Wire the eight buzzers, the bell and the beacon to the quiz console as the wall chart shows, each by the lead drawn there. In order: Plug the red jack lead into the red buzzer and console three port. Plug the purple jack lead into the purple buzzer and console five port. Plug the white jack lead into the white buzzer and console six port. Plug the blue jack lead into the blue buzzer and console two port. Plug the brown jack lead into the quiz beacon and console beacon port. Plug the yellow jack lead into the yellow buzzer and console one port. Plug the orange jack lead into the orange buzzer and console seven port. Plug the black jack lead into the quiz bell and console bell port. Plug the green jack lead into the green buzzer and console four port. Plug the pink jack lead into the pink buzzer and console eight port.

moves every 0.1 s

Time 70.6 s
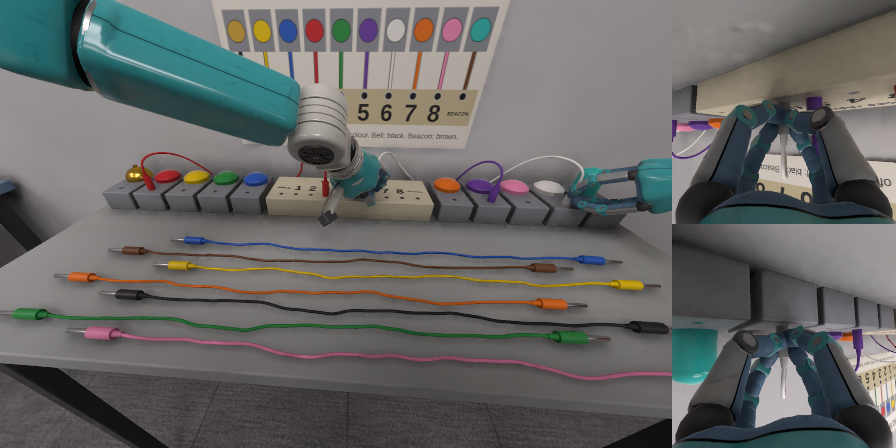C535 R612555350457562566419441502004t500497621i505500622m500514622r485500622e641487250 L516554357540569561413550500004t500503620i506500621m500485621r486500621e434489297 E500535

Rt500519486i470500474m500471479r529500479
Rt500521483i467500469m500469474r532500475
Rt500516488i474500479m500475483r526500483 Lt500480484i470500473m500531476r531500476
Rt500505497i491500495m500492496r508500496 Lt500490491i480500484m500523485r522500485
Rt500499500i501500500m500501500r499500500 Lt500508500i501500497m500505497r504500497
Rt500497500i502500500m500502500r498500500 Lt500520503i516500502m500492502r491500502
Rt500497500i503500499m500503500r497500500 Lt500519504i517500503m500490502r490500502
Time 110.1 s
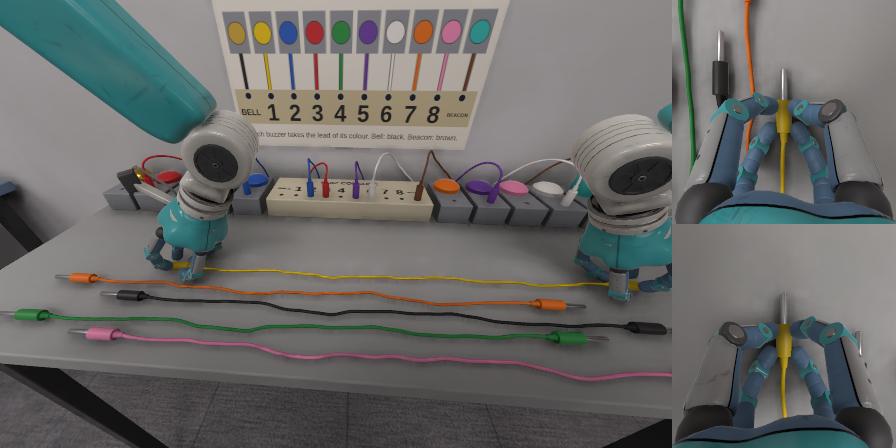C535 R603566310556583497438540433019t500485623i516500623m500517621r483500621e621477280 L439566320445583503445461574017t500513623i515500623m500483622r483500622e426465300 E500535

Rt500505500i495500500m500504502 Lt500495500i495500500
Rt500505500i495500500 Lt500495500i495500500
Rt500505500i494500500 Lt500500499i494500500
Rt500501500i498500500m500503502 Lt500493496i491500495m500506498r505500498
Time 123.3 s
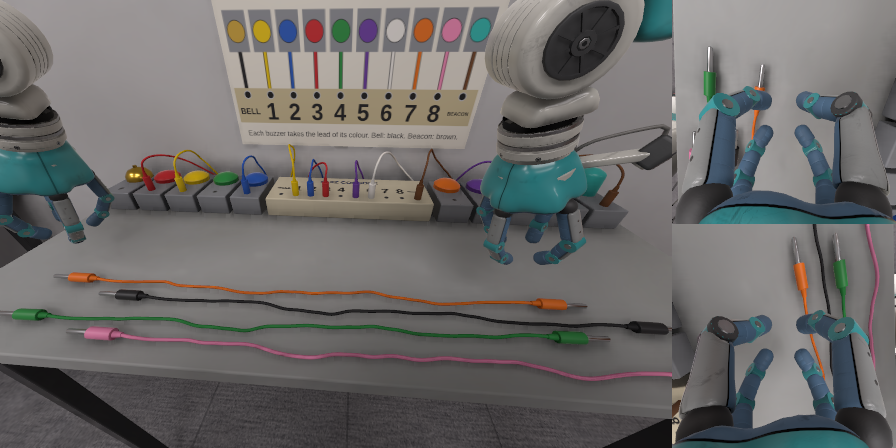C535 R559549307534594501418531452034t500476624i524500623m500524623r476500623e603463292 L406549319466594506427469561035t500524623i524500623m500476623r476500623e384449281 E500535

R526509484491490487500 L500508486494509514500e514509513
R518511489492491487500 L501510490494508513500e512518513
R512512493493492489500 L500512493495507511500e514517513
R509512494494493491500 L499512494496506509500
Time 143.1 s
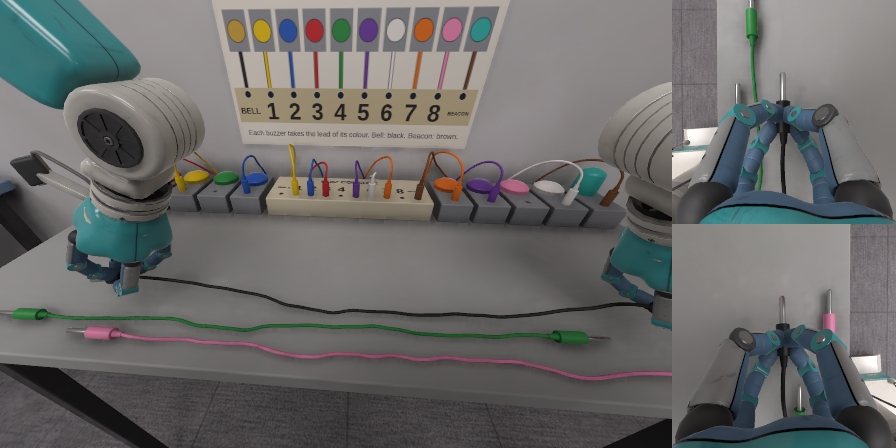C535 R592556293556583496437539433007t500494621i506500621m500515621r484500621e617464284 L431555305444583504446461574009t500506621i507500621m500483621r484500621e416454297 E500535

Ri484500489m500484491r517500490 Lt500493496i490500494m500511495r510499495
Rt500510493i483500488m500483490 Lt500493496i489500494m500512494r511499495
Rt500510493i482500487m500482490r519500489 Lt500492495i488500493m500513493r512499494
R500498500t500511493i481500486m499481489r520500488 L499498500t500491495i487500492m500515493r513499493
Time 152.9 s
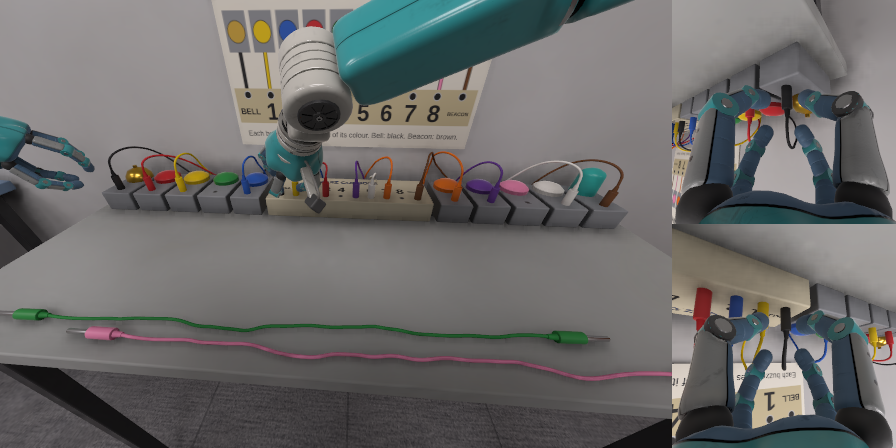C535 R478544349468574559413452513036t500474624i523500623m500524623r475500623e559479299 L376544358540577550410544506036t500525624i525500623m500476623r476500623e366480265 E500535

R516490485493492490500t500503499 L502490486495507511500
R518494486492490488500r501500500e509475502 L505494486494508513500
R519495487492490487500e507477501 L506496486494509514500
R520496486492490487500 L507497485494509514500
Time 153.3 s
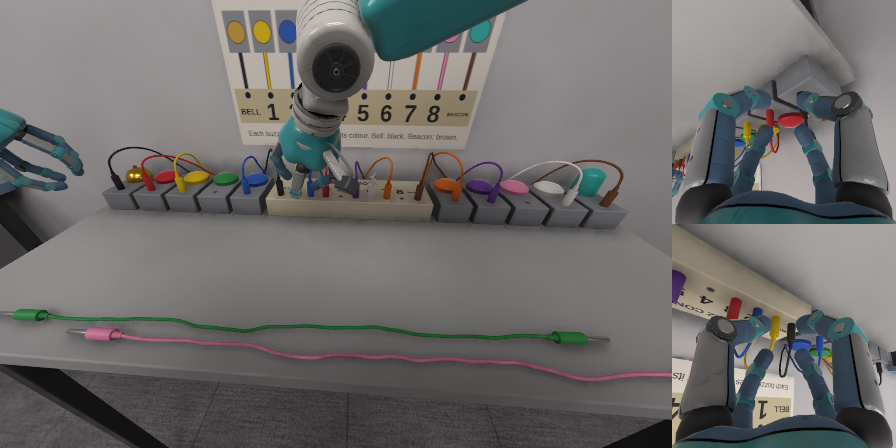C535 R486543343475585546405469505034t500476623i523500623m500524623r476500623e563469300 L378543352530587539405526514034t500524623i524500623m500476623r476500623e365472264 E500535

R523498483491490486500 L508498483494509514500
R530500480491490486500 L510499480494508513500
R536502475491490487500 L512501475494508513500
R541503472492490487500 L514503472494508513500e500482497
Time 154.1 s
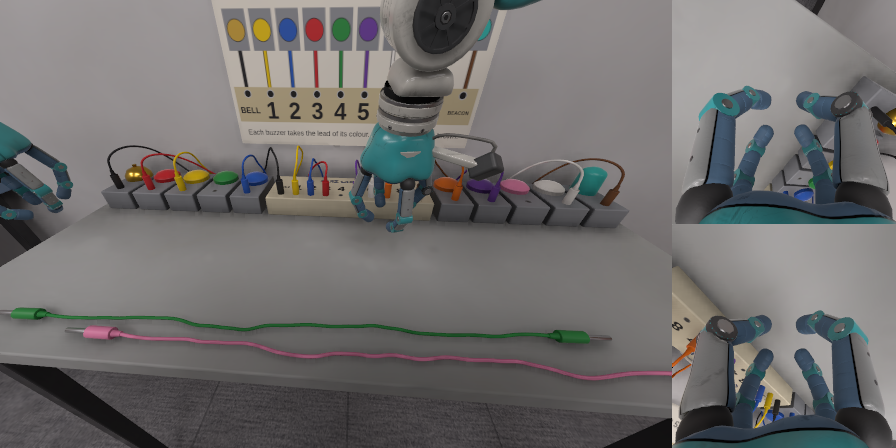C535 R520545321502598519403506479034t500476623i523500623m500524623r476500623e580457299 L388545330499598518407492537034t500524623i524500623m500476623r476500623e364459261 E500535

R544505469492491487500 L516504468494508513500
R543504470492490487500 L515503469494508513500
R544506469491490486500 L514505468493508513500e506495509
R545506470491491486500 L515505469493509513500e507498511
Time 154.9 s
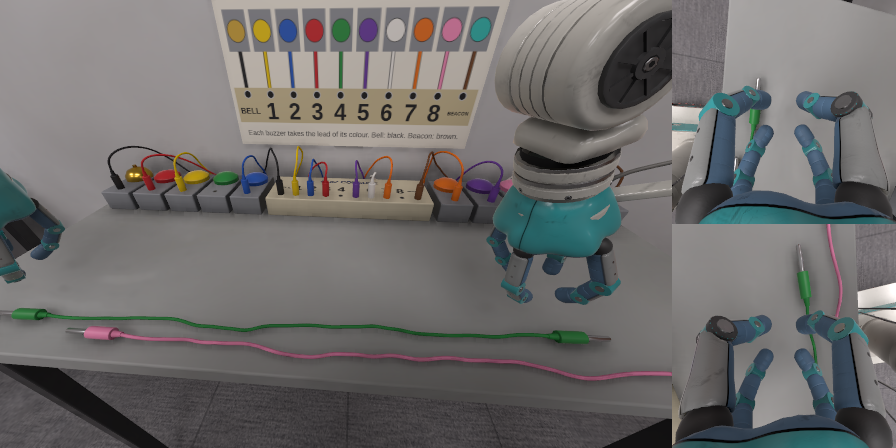C535 R558551296537593501421532448034t500476623i523500623m500524623r476500623e593454295 L400551304462593505428467561034t500524623i524500623m500476623r476500623e369460269 E500535

R525507482491490487500 L509507481493508514500
R517508487492491487500 L507508487494508513500
R512509490493492488500 L505509490495507511500
R509508492495494492500 L504507493496505508500
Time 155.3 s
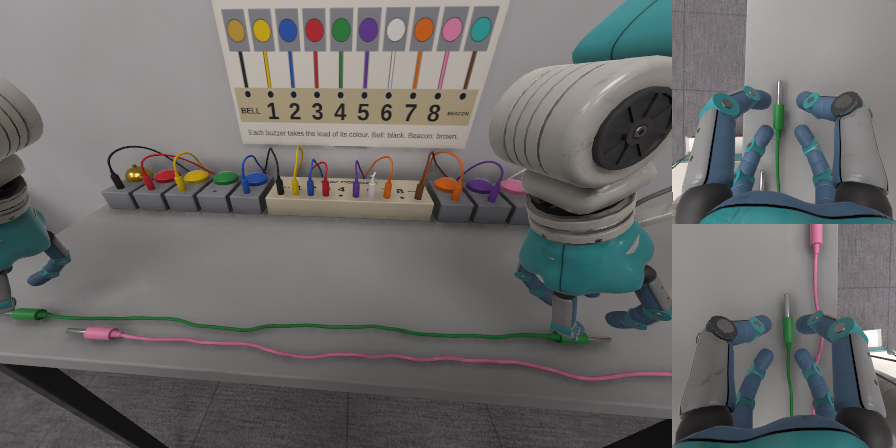C535 R566555290553585497436538434034t500476623i523500623m500524623r476500623e589458297 L402555299447585502442461572034t500524623i524500623m500476623r476500623e376465277 E500535

R506506495497497495500e492506503 L502505494498503505500
R504503497499498498500e493501502 L501503496499502503500
R501500498500499499500e497500500
hold
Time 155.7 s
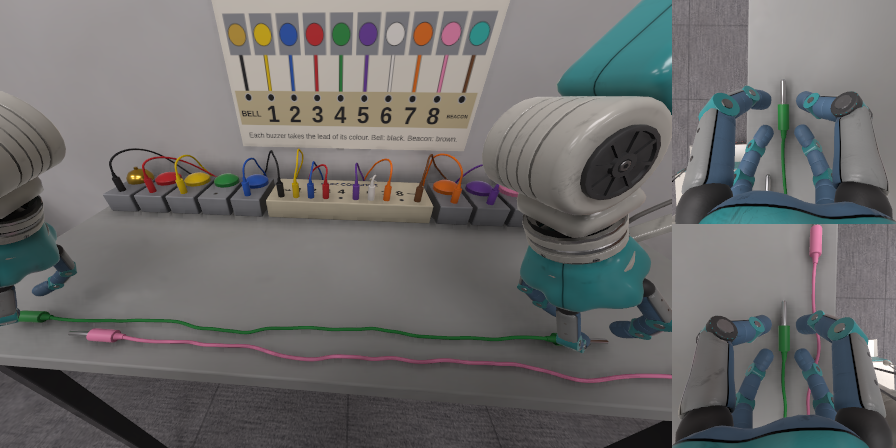C535 R567557289556583497438539432034t500476623i523500623m500524623r476500623e587459298 L403557298443582502445460574034t500524623i524500623m500476623r476500623e379467280 E500535

hold
hold
hold
hold
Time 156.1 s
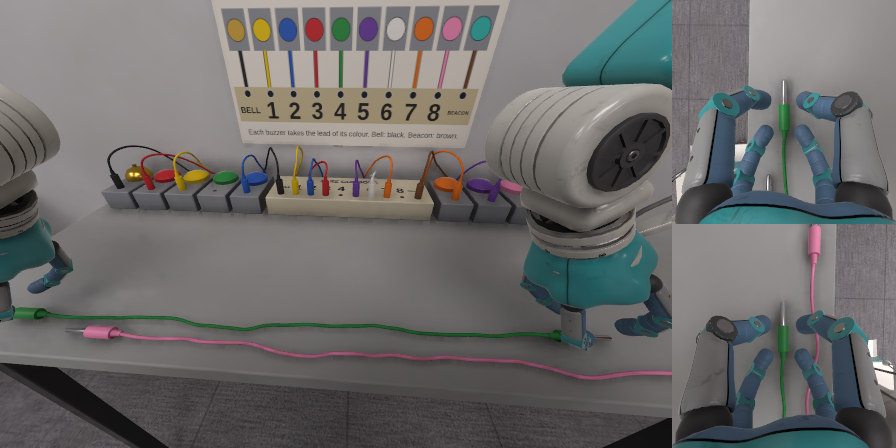C535 R567556289556583497438539432034t500476623i523500623m500524623r476500623e587459298 L403556298444583502445460574034t500524623i524500623m500476623r476500623e378467280 E500535

R500500500
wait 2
R500499499
hold
L500499499
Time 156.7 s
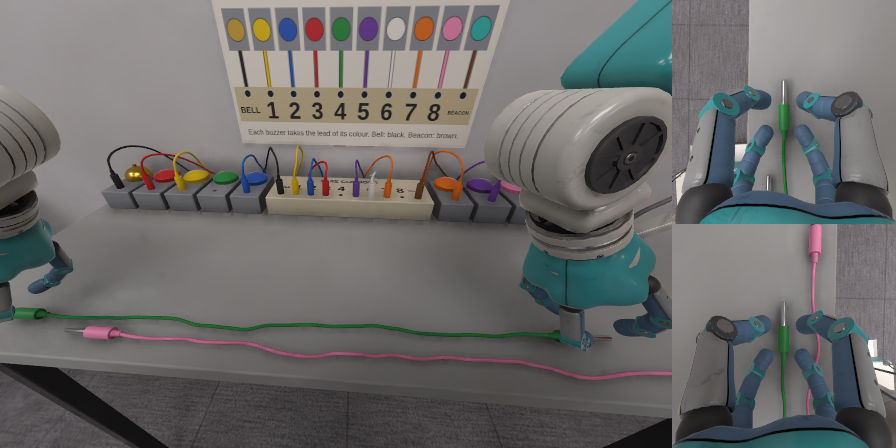C535 R568557289556583497438539432034t500476623i523500623m500524623r476500623e587459297 L403556298444583502445460574034t500524623i524500623m500476623r476500623e378467280 E500535

R500502499 L500503499
R501506499 L500507499
R502511499 L500511500500499499500
R502514499501499500500 L500514500
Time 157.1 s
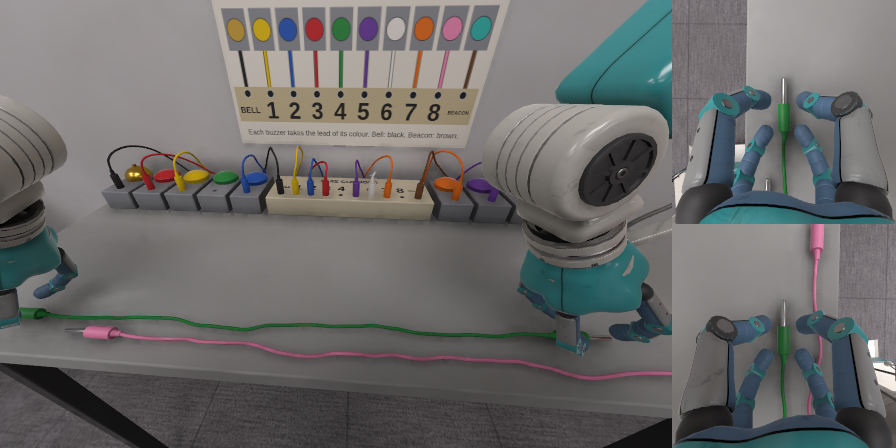C535 R568560289556583497438539432034t500476623i523500623m500524623r476500623e587462298 L403559298444583502445461573034t500524623i524500623m500476623r476500623e379469280 E500535

R501514499 L500514499
R500512500 L500512499501500500500
R500508499 L500509499
R500506499 L500506499
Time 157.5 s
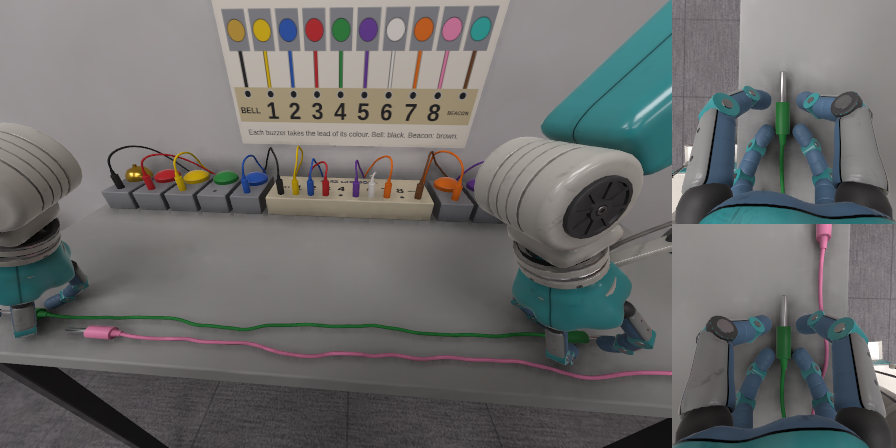C535 R568565290556583498439540432031t500476623i523500623m500521622r479500622e585466299 L403564298444583503444460573032t500524623i524500623m500479622r480500622e380473281 E500535

Rm500504501 L499505499m500497502r496500501
R501504500m500506502r495500502 Lr494500502
Rm500507503r494500503 Lm500494503
Rm500508503r493500503 Lm500493503r492500503
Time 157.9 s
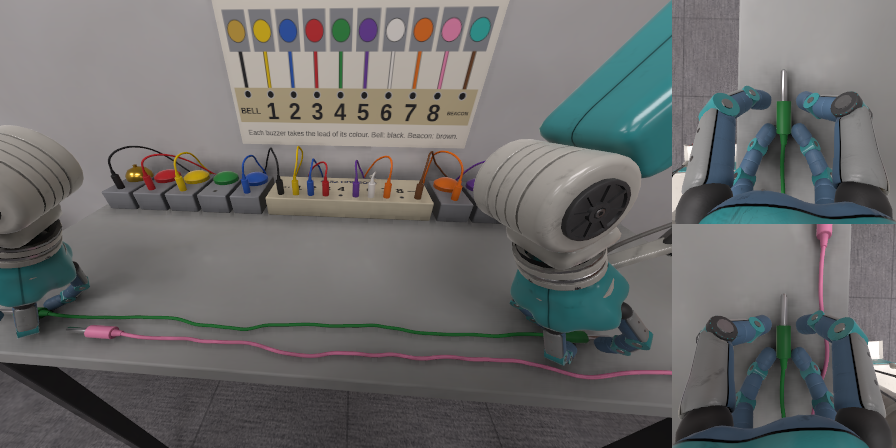C535 R568565290556583499439540431029t500476623i523500623m500519621r481500621e585466299 L403565298444583503444460573030t500524623i524500623m500481621r481500621e380473281 E500535

Rt500505500i496500500m500502503r498500503 Lt500496500i496500500m500498503r498500503
Ri495500500m500500502r500500502 Lt500495500i495500500m500500502r500500502
Rt500505500i495500500m500499502r501500502 Li495500500m500501502r501500502
Rt500505500i495500500m500504502r497500502 Lt500495500i495500500m500497501r497500501
Rt500505500i495500500 Lt500495500i495500500
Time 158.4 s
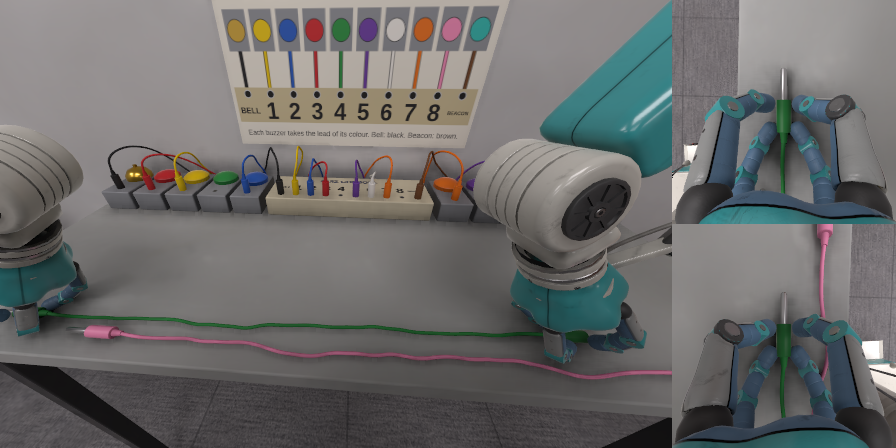C535 R568565290555583499439540431021t500482623i519500623m500517622r483500622e585466299 L403565298445583503444460573023t500519623i519500623m500483622r483500622e380473281 E500535

Rt500505500i495500500 Lt500495500i495500500
Rt500505500i495500500 Lt500495500i495500500m500496502r496500502
Rt500505500i495500500 Lt500495500i494500500
Rt500505500i494500500 Lt500495500i494500500
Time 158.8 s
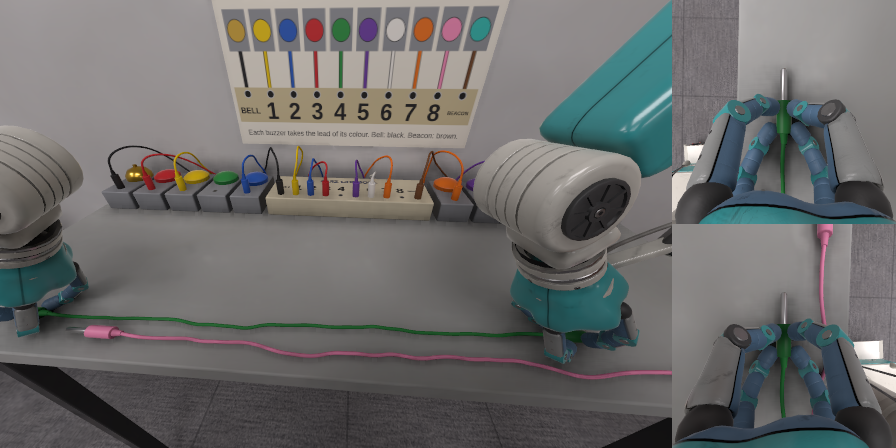C535 R568565290555583499439540431015t500488623i513500623m500517622r483500622e585466299 L403565298445583503444460573016t500512623i514500624m500483621r483500621e380473281 E500535

Rt500505500i494500500 Lt500495500i494500500
Rt500501499i498500499m500503501r498500501 Lt500499499i497500498m500497501r498500501
Rt500510494i486500491m500490495r511500495 Lt500491494i485500491m500510496r510500496
Rt500506496i490500494m500494498r506500498 Lt500495496i490500494m500505498r505500498
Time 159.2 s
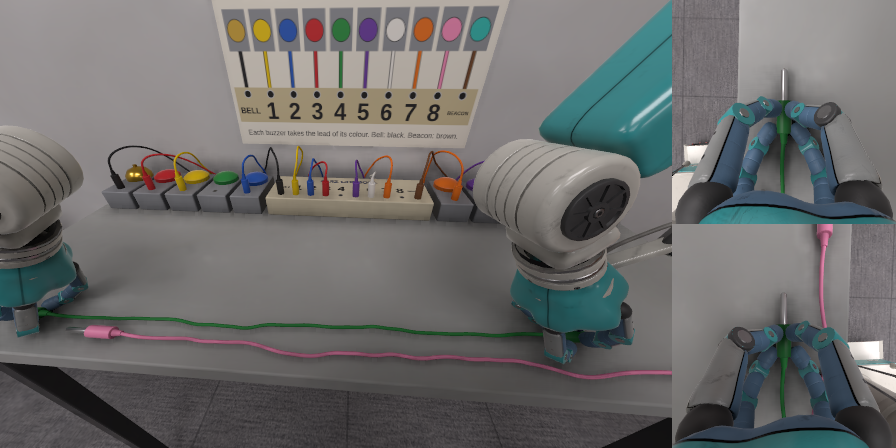C535 R568565290556583499439540432013t500490623i512500624m500517621r483500622e585466299 L403565298444583503444460573014t500510623i512500624m500483621r483500621e380473281 E500535

R501498499 L499498499i491500495
R500492499 L500492499t500496498r504500499
R498484500m500494498r507500498 L502484500m500505498r505500498
R497478500t500504498i493500496m500493497r508500497 L503478499t500496499i493500497m500506498r506500498e500484500
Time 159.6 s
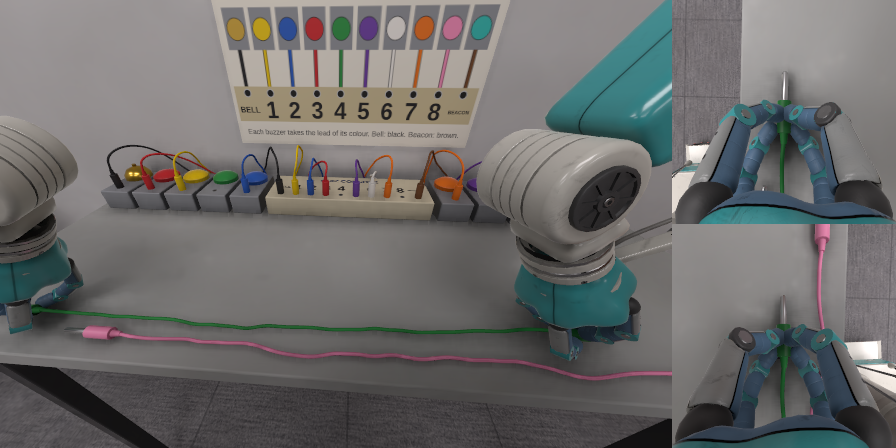C535 R568562289556583498439540431010t500493622i507500621m500516622r483500622e586464298 L403562298444583502444460573011t500508621i507500621m500483621r483500621e379471280 E500535

R496476499t500505497i492500496m500492496r509500496 L504476499t500496498i493500496m500507497r508500497
R496478500t500506497i491500495m500490496r510500495 L504478499t500495497i491500495m500508496r509500496
R497487499t500507496i490500494m500489495r511500494 L503487499i490500494m500509495r510500495
Rt500507496i489500493m500488494r512500494 Lt500494496m500510495r511500494
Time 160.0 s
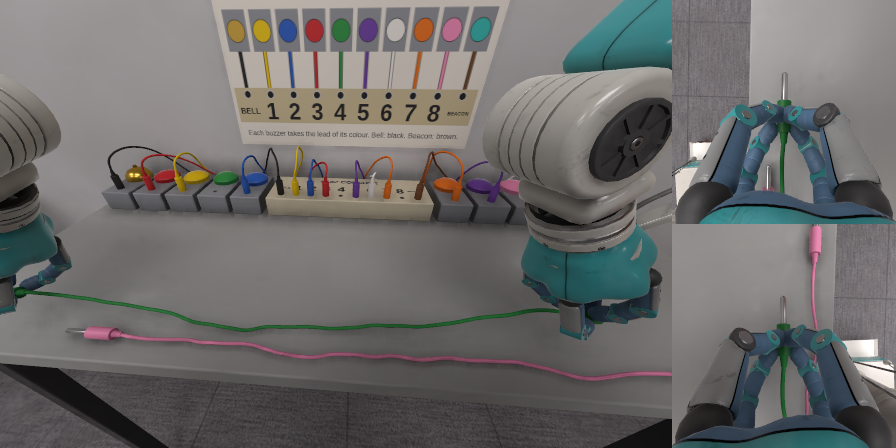C535 R566554290556583498439540431009t500494621i506500621m500516622r484500622e587458297 L405554298444583502444460573009t500506621i506500621m500484621r484500621e379466280 E500535

Rt500508495i488500492m500487493r513500493 Lt500493496i488500493m500511495r512500494
Ri487500492m500486493r514500493 Li487500492m500512494r513500494
Rt500509494i486500491m500485492r515500492 Lt500492495i486500491m500513493r514500493
Rt500510494i485500490m500484491r516500491 Li485500490m500515492r515500492
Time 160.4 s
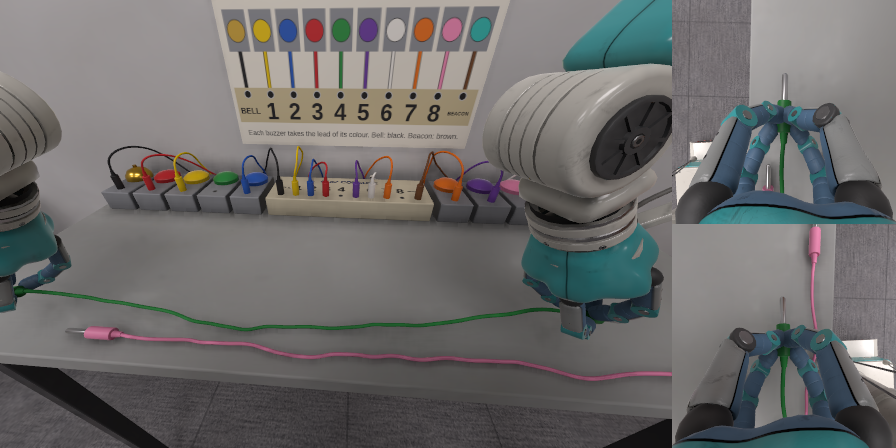C535 R566554289556583498439540431007t500494621i506500621m500515621r484500622e586458297 L405554298444583502444460573008t500506620i506500621m500484621r484500621e379466280 E500535

R500498500t500511493i484500489m500483491r518500490 L500498500t500491494i484500489r516500491
R498494504501501502500i483500488m500482490r519500489 L501494504501499498500t500490494m500517491r517500491
R495489508502503504500t500512492i482500487m500481489r520500488 L502488509502498496500t500489493i483500487m500517490r518500489
R490481514503505506500i481500486m500480488r521500487 L504481515502496494500i482500487m500518490r519500489
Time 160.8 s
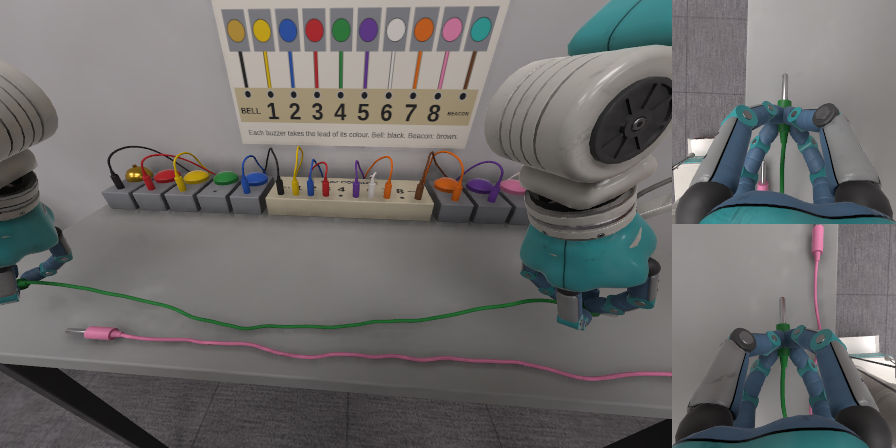C535 R565552291554584498436539433007t500495621i505500620m500515621r484500621e588456297 L405552300447585503442461571007t500505620i506500620m500485621r485500621e378464279 E500535

R486474521505506508500t500513491i480500485m500480487r522500486 L507475521503495492500t500488492i481500486m500519489r520500488
R483467527507507510500t500514491i479500485m500479487r523500486e509476492 L509468528505493489500i480500485m500520488r521500487
R481463530508509511500t500515490i478500484m500478486r524500485e511473490 L510464531505492488500t500487491i479500484m500521487r522500486
R480461532508509512500e510477490 L510462533506492487500
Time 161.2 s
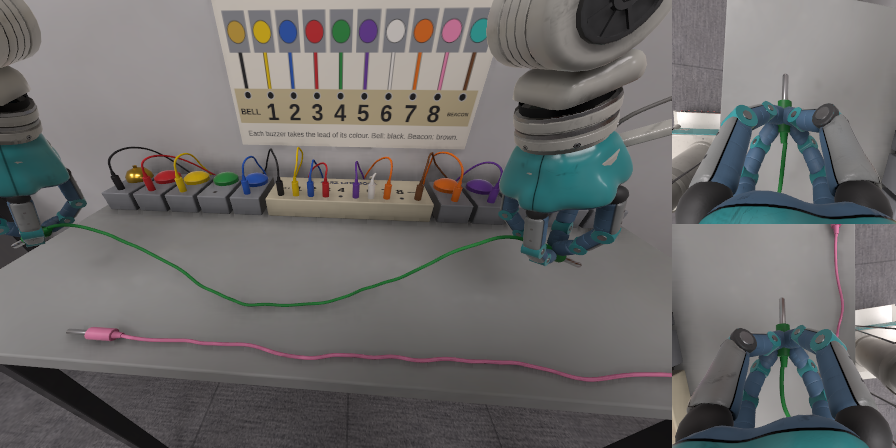C535 R558540302541591501425535444006t500495621i505500620m500514621r485500621e592446293 L409540311459591503430467563007t500505620i505500620m500485620r485500621e376457276 E500535

R480461532507509512500e510480490 L510461533506493487500
R480461532508509512500 L510461534506492487500
R480463531508509512500 L510463532506492487500
R480466531508509513500i478500483 L510466531506492487500
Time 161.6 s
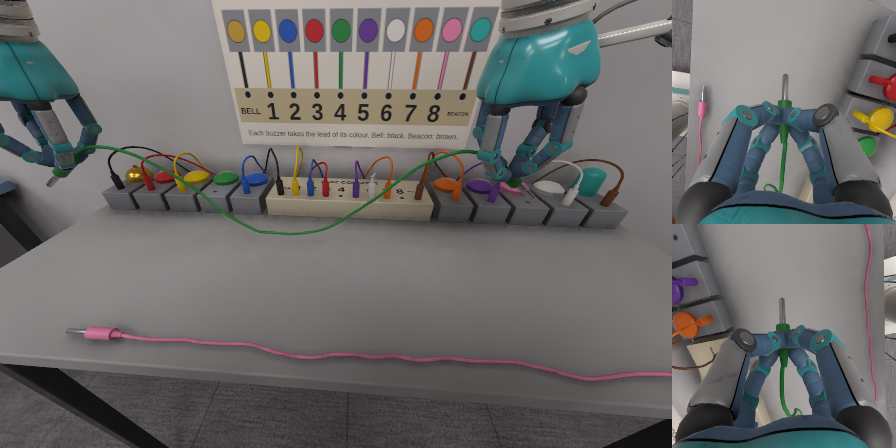C535 R548524317525597507413525459006t500495621i505500620m500514621r485500621e596439290 L414524326477597508418477551006t500505620i505500620m500485620r485500621e376451274 E500535

R479470529508510513500 L509470529506492487500
R478474528508510513500 L510475527506492486500
R476478527508510513500 L510478526506492486500
R476481526509510513500e494497501 L511481524506491486500
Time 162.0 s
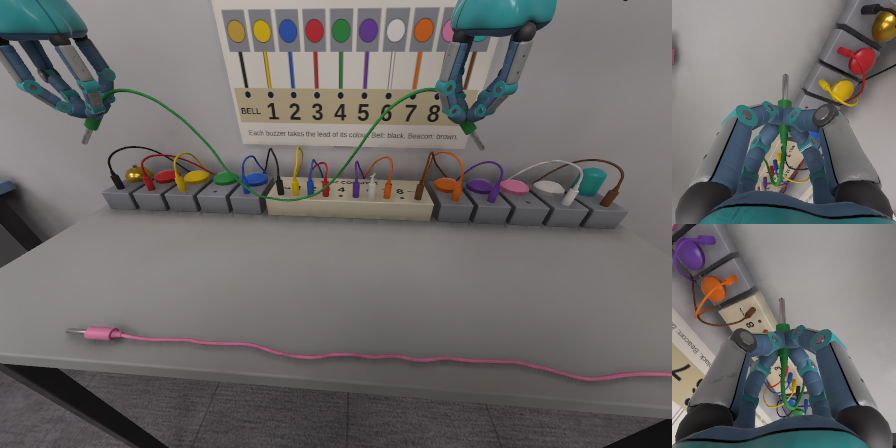C535 R538513330507598516404511475006t500495621i505500620m500514621r485500621e596437289 L418513338496599515409490540006t500505620i505500620m500486620r485500621e376450274 E500535

R476483526509510513500 L511482524507491486500
R476483526509510513500 L510483523507491486500e502499502
R476483526509510513500 L510483523506491485500
R476483525509510513500 L511483523506492485500
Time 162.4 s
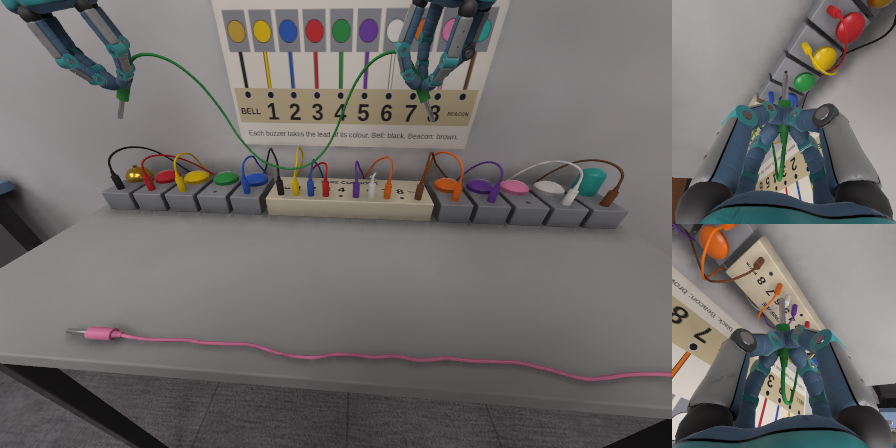C535 R527506342492595529401495490006t500495621i505500620m500514621r485500621e592437290 L423506349514596525404508527006t500505620i505500620m500486620r485500621e377450275 E500535

R475484525509510514500 L510484523507492486500
R476487526509510514500 L510486524507491486500
R477490526509510513500 L511489524506491486500
R478494526509510513500e488505505 L511494524506491486500
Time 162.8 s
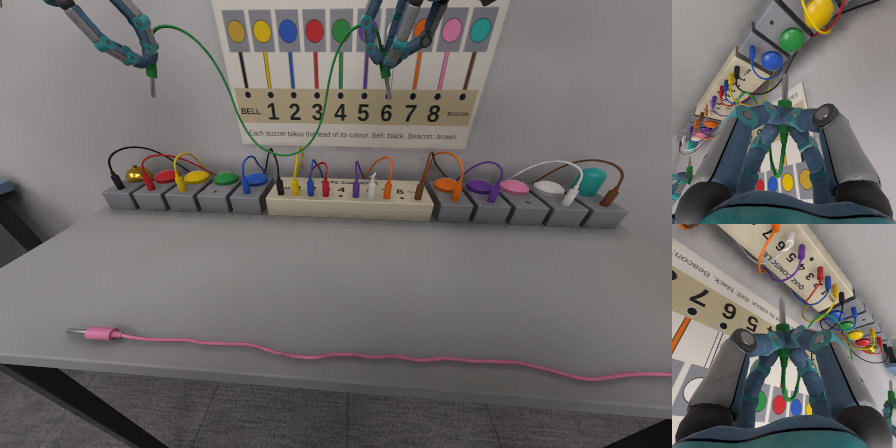C535 R516501353479588543403475503006t500495621i505500620m500514621r485500621e588439292 L428500360530588536405526516006t500505620i505500620m500486620r485500621e378453277 E500535

R478498525509510513500e486507506 L509498525507491486500
R480502525509510513500t500516488i477500481m499476484r525500483e486510507 L509502524507492486500
R482506523508509512500m499476484 L509507522506492487500
R485513518507507510500m499476484 L507514517505493489500
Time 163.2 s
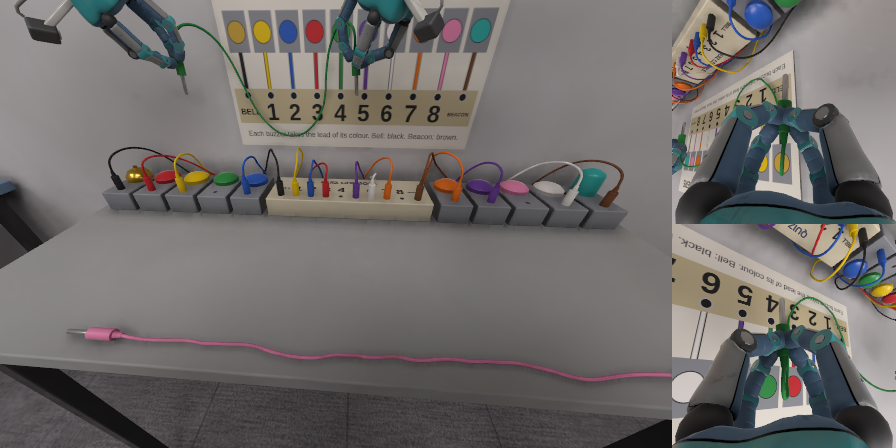C535 R507502365470577556411456512006t500495620i505500620m500514621r485500621e582443295 L432501371542577548410544507006t500505620i505500620m500486620r485500621e380458280 E500535

R488522512505506508500t500514490i478500484m499478486r524500485 L505522512504495492500
R493531506503504505500m499478486 L503530506502497495500
R496538501502502502500m499478486 L502538500501499497500e500518501
R499542497m499478486e495524505 L501542496
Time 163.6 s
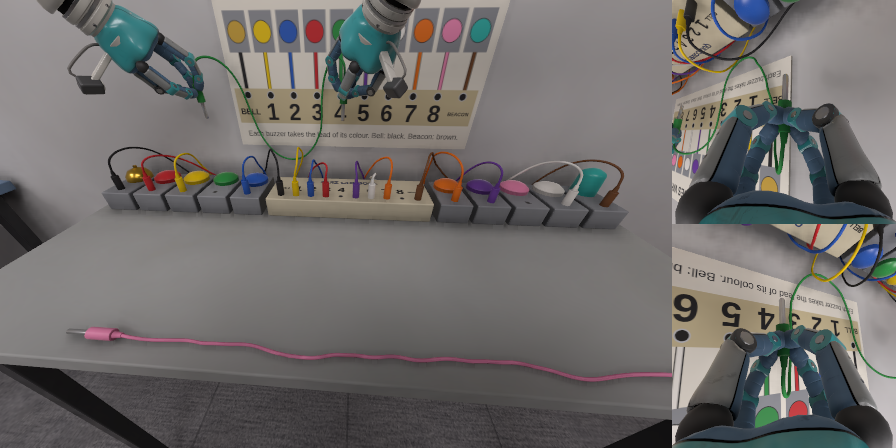C535 R503515368468572562416449515006t500495621i505500620m500514621r485500621e578453298 L434514375546571553414552504006t500505620i505500620m500486620r485500621e380466281 E500535

R500542494i478500483m499478486 L500542493
R499537489m499478486 L499537489
R499534485m499478486 L499533484
R498527482m499478486 L498527481
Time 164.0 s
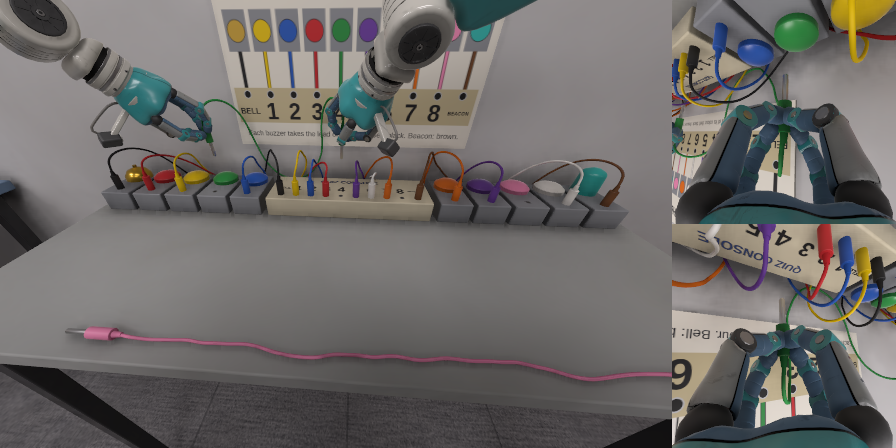C535 R503532364468571562416449515006t500495621i505500620m500514621r485500621e578463299 L434532371546571553414552505006t500505620i505500620m500486620r485500621e379474280 E500535

R499521481m499478486 L498522481
R499517483m499478486 L499517483
R500514488m499478486 L500514487
R499510492m499478486 L500510492
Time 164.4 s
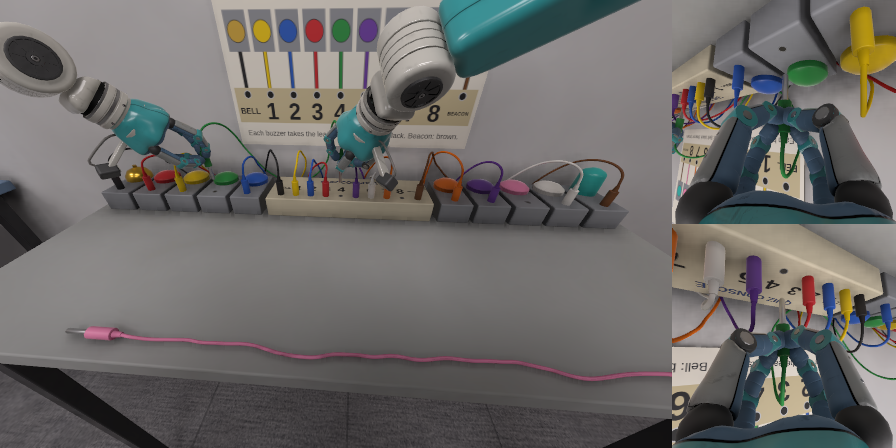C535 R502541358468571562416449515006t500495621i505500620m500514621r485500621e579469299 L433540364546571553414552505006t500505620i505500620m500486620r485500621e376476277 E500535

R500506496m499478486 L499506496
R500502498m499478486 L500502498
Rm499478486
Rm499478486
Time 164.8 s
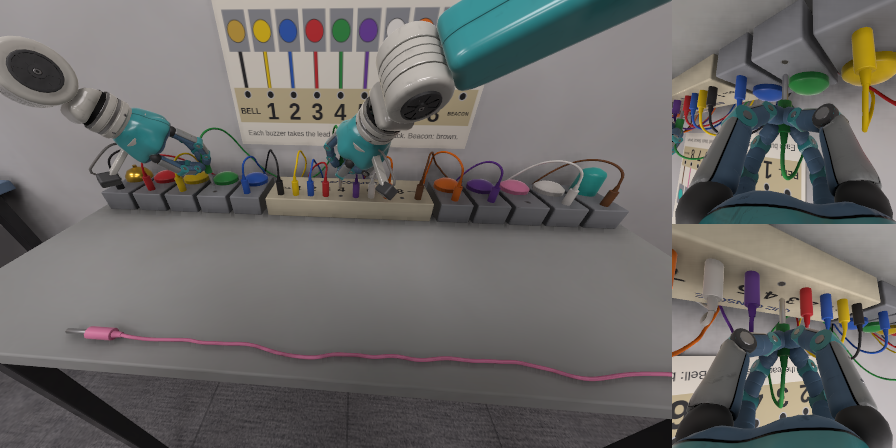C535 R502543357468571562416449515006t500495621i505500620m500514621r485500621e579471299 L433543363546571553414551505006t500505620i505500620m500486620r485500621e376477277 E500535

Rm499478486
Rm499478486 Lm499521487r522501486
Rm499478486r524499485 Lm499521487r522501486
Rm499478486r524499485 Lm499521487r522501486
Rm499478486r524499485 Lm499521487r522501486
Rm499478486r524499485 Lm499521487r522501486
Rm499478486r524499485 Lm499521487r522501486
R500498499m499478486r524499485 Lm499521487r522501486
Rm499478486r524499485 Lm499521487r522501486
R501500498499500500500m499478486r524499485 L499500498499500501500m499521487r522501486
R501503497496500499500m499478486r524499485 L499501497497500502500m499521487r522501486
R501504498496500499500m499478486r524499485e494495501 L499503497497500502500m499521487r522501486
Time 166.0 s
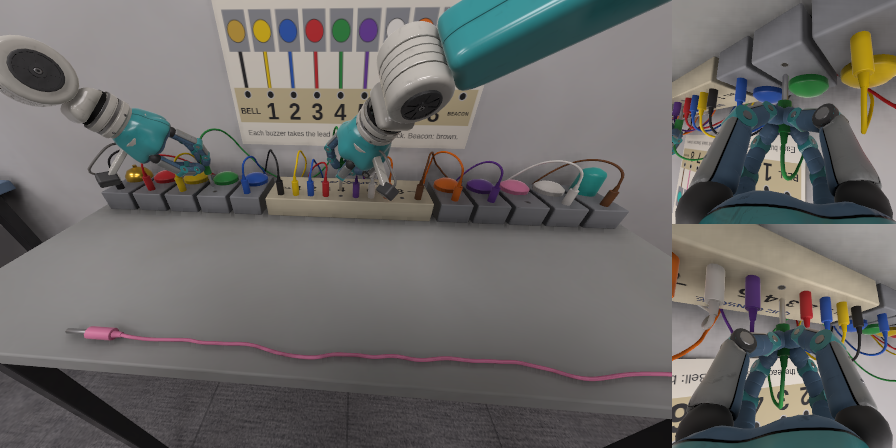C535 R503544356468573560415450517006t500495621i505500620m500514621r485500621e579471299 L433543363545573552414550504006t500505620i505500620m500486620r485500621e376477277 E500535

R500504499m499478486r524499485 L499505498m499521487r522501486
R500505500m499478486r524499485 L500505499m499521487r522501486
R499505501m499478486r524499485 L502504501m499521487r522501486
R499505501m499478486r524499485 L502505501m499521487r522501486
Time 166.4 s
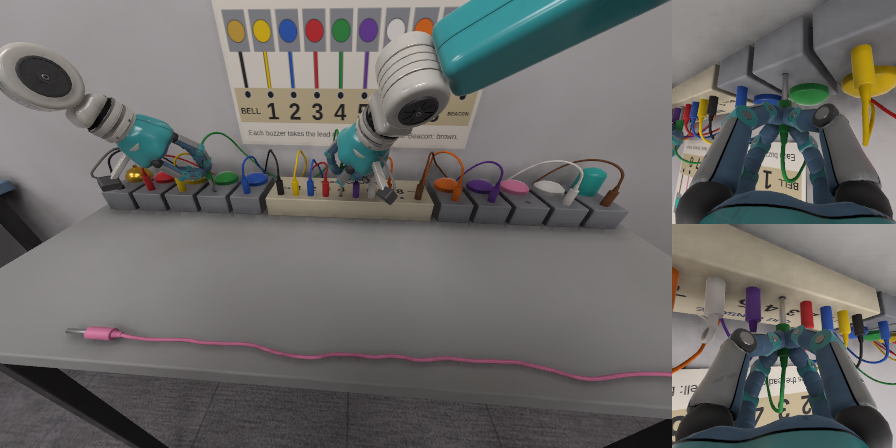C535 R503546357468574559415450517006t500495621i505500620m500514621r485500621e577471299 L433546363544574551413550503006t500505620i505500620m500486620r485500621e377478278 E500535

R500507499m499478486r524499485 L501507500m499521487r522501486
R501510499m499478486r524499485 L500510499m499521487r522501486e503503502
R500513499m499478486r524499485 L500513499m499521487r522501486
R500516499t500516489i476500482m500475484r526500483 L499516499t500486490i477500482m499522485r524501484
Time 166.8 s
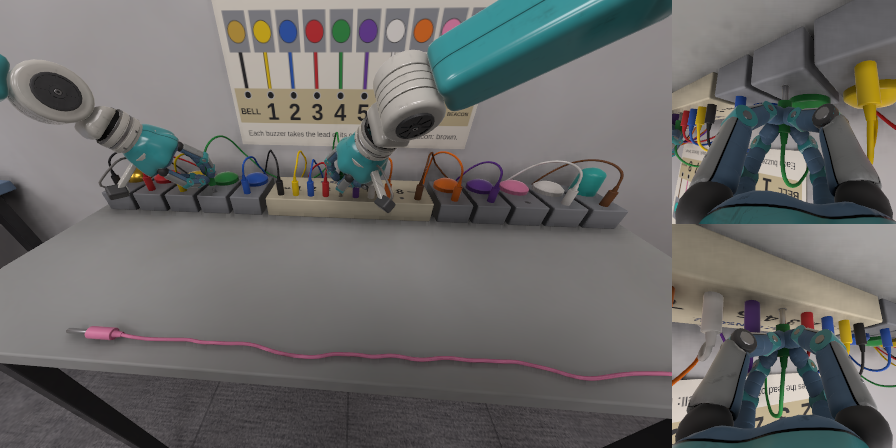C535 R502550357468574559415450517006t500495621i505500620m500514621r485500621e577475300 L433550363544574551413550503006t500505620i505500620m500486620r485500621e378480279 E500535

R500518500t500518486i474500477m500472480r529500479 L499518499t500484487i475500478m499525482r527501481
R501517499t500520484i471500474m500470477r532500476 L499517498t500482486i472500475m499528479r530501478
R501514500t500521483i470500472m500469475r533500474 L499515499t500481485i471500473m499529478r531501476
R501510500 L499511499m499529478r531501476
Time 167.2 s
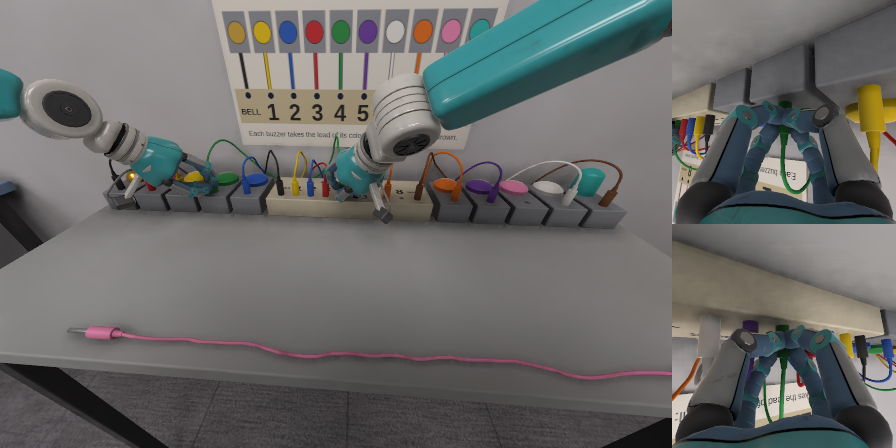C535 R502554357468573560415450516004t500496620i505500620m500514621r485500621e576478300 L433554364545573552414550504005t500504619i505500620m500486620r485500620e379483279 E500535

Lm499529478r531501477
R501504500 L499504499m499529478r531501477
R501497500 L499497499m499529478r531501477
R501496500 L499496499m499529478r531501477
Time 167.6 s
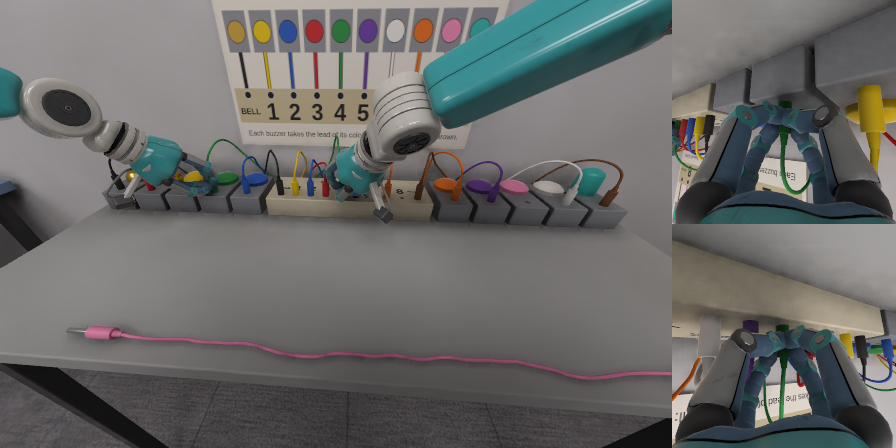C535 R502554357468574559415450517004t500496620i505500620m500514621r485500621e576477299 L434553363544574551413550503005t500504619i505500620m500486620r485500620e379482279 E500535

R501499500 L499499499m499529477r531501476
R501500499 L499500499t500484488i474500478m499526482r527501481
Rt500519486i472500476m500472479r530500478 Lt500487490i476500481m499523485r524501484
Rt500521483i470500472m500469475r532500474 Lt500485489i474500479m499525483r526501482
Lt500483486i472500475m499528479r529501478
Lm499528479r530501478
Rt500517486i474500477m500473479r529500479 Lt500491494i485500489m499515491r516501491
Rt500502496i491500492m500487492r515500492 Lt500501500i500500501m500500501r500500501
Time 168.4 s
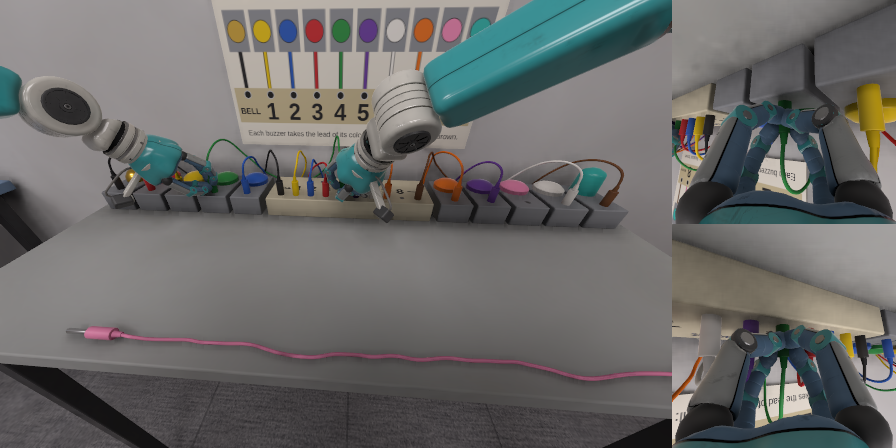C535 R502554357468574559415450517004t500496620i505500620m500514621r485500621e576478299 L433553363544574551413550503005t500504619i506500620m500486620r485500621e379482279 E500535

Rt500486502i512500501m500504501r497500500 Lt500502500i501500500m500498500r498500500
Rt500481503i519500503m500510502r491500502 Lt500503500i502500500m500498500r498500500
R500500500m500510502r491500502 Lt500503500i503500499m500497499r497500499
Rm500509502r491500502 Lt500511501i512500500m500491500r491500500
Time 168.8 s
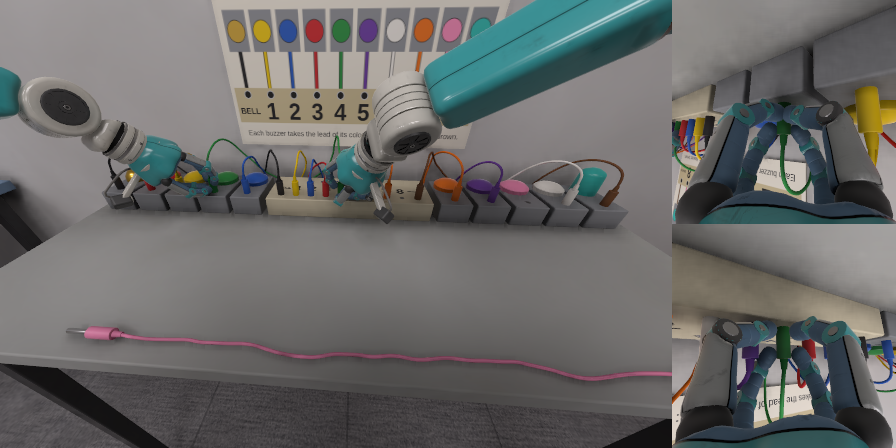C535 R502554357468574559415450517026t500481622i519500622m500521622r480500622e576478299 L433554363544574551413550503013t500508620i509500621m500482621r482500621e379482279 E500535

Ri505500501m500504501r492500502 Lt500513502i513500501m500488501r488500501
Rt500494502m500501500r494500501 Lt500512502i512500502m500489502r492500502
Rt500493502 L501499499t500507502m500497502r498500502
Lt500505502i504500501m500503501r503500501
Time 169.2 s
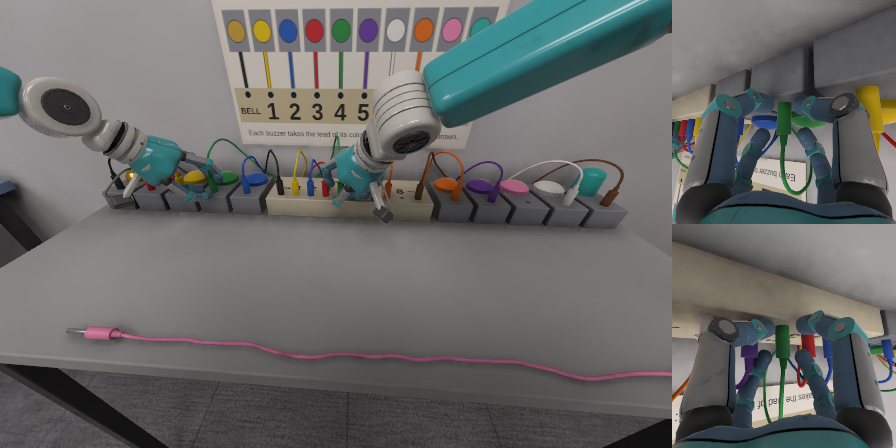C535 R502554357468574559415450517031t500480622i524500623m500524623r474500624e576478299 L433554363544574551413550503035t500520621i521500622m500471622r472500623e379482279 E500535

R502497498t500492502m500499500 L498497497t500505502i502500501m500505501r504500500
R504493494t500492503r499500500 L496493495t500506502r503500500
R506486489r501500500 L492486490t500506502
R508479484500500500500 L489478485t500502501
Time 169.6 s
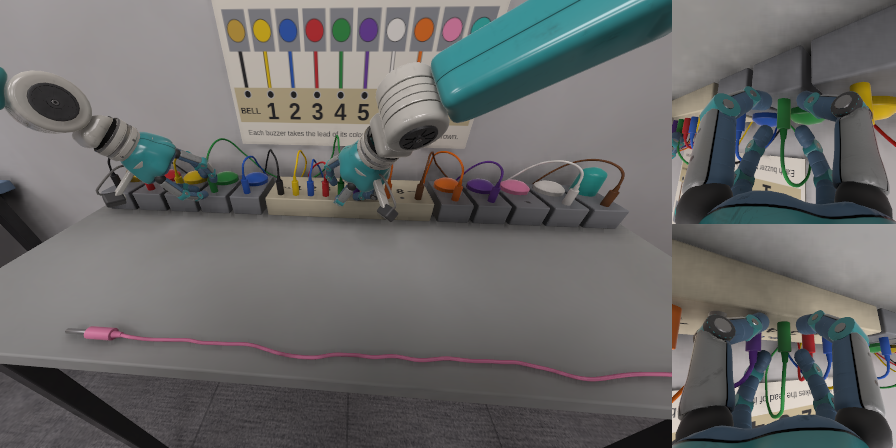C535 R504552354468574559415450517038t500472624i524500623m500524623r473500624e579476299 L432551361544574551413550503036t500525623i523500623m500476623r476500623e376480277 E500535

R511475480499499498500t500502499r502500500e515475499 L487476483499501502500t500499500
R514478479497497496500t500504499r502500500 L490479482498503505500
R516485481495494493500t500504499r502500500 L494485483497506508500
R517491483493492490500 L498492485495508511500
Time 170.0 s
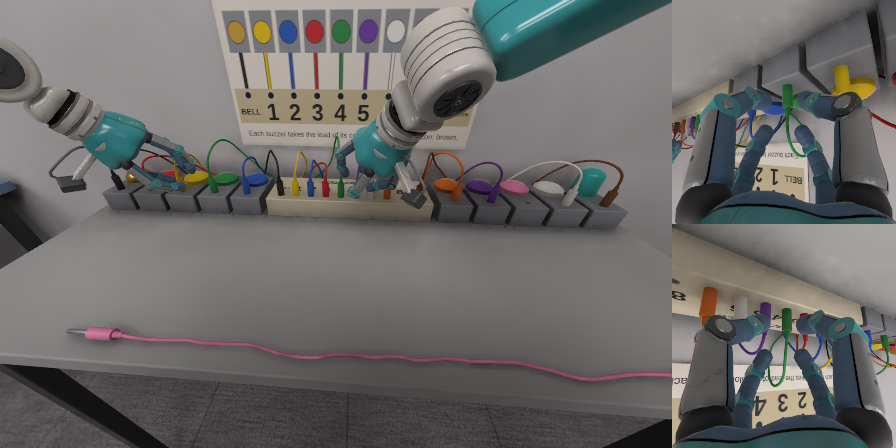C535 R510544346470578555412456515035t500475624i524500623m500523623r475500624e585465298 L427543354541578547410544506035t500524624i524500623m500476623r476500623e371472272 E500535

R517494484491490487500 L500496486494509514500
R518496484491489486500 L501497485494509515500e507485508
R521497482491489487500 L502497484494509514500
R525498479491490487500 L503498481494510514500
